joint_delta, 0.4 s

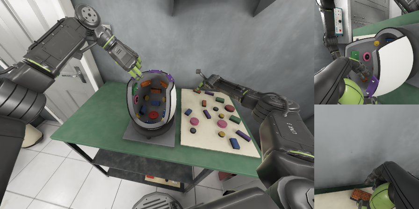R joints 79 53 -88 58 48 -41 90, 692 -501 51, 45 16 -88, 56 -81 14, 21, tips 15 22 125, 15 71 126, 6 44 75, -10 40 66, -21 39 60. L joints 100 10 -66 53 113 -91 -112, 566 -31 290, 49 -37 -79, 81 53 25, 47, tips 15 -17 124, 24 -79 125, 6 -79 125, -10 -40 66, -22 -39 60. Torso joints 440. Base. Camera 105 -23 510, 71 -18 -68, -24 -97 0

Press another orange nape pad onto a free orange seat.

R476488503483480516522497t500502500i500498500m500500500r500500500l501500499 L482474495460484512470497t500499500i500502500m500503500r500500501l500500501 B500500500
